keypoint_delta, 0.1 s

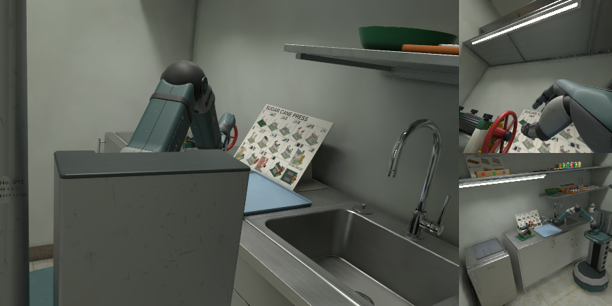R 13 251 1346, 1 33 94, 39 -87 30, 23, tips 15 21 124, 15 73 126, 6 44 74. Base. Camera 1371, 3 25 97, 99 -12 0

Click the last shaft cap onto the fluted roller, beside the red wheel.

done
